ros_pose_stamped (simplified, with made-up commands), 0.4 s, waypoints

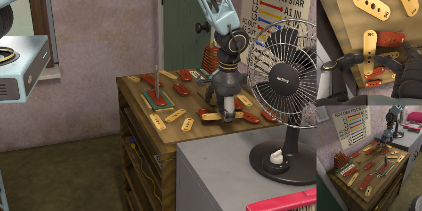R 733 142 52, -1 15 -99, -4 99 15, 24, tips 0 -25 157, 30 101 173, 0 22 160, -30 106 171. Camera 443 -1026 642, 6 90 -42, 100 -7 -1
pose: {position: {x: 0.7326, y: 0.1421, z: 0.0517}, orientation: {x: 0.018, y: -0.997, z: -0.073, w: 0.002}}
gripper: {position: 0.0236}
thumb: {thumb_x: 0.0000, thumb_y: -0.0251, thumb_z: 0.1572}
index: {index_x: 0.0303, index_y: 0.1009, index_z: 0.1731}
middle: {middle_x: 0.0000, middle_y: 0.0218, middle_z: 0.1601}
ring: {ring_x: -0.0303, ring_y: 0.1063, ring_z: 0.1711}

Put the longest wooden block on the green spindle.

pose: {position: {x: 0.6928, y: 0.1858, z: 0.1163}, orientation: {x: -0.116, y: -0.991, z: -0.070, w: -0.006}}
gripper: {position: 0.0091}
thumb: {thumb_x: 0.0000, thumb_y: -0.0221, thumb_z: 0.1561}
index: {index_x: 0.0303, index_y: 0.0998, index_z: 0.1740}
middle: {middle_x: 0.0000, middle_y: 0.0176, middle_z: 0.1584}
ring: {ring_x: -0.0303, ring_y: 0.1055, ring_z: 0.1716}
